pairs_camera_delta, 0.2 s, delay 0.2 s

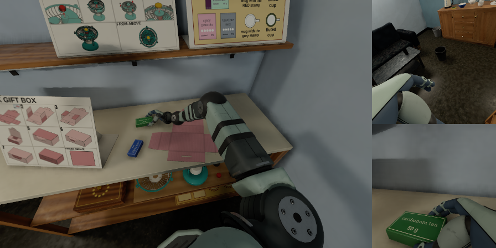R -213 -20 784, -82 49 29, -23 -75 62, 47, tips 13 8 105, 20 67 105, 6 67 105, -9 36 47. L -502 104 141, -42 41 81, 19 -83 52, 81, tips 13 10 103, 20 -89 104, 5 -89 105, -9 -34 63. Base. Head -34 46. Camera 1345, 0 -70 -72

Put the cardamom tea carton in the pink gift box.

R: position x=+1 y=-10 z=-11 grip=-15 thumb thumb_x=+1 thumb_y=+18 thumb_z=-2 index index_x=-1 index_y=-10 index_z=-1 middle middle_x=+0 middle_y=-9 middle_z=-2 ring ring_x=+0 ring_y=+0 ring_z=+0 | L: position x=+0 y=-5 z=+19 rotation rx=-1.1 ry=+0.7 rz=+2.1 thumb thumb_x=+0 thumb_y=-4 thumb_z=+1 index index_x=+0 index_y=+7 index_z=+1 middle middle_x=+0 middle_y=+4 middle_z=+0 ring ring_x=+0 ring_y=+0 ring_z=-8 | base forward=+0 left=+0 turn_left=+0.0
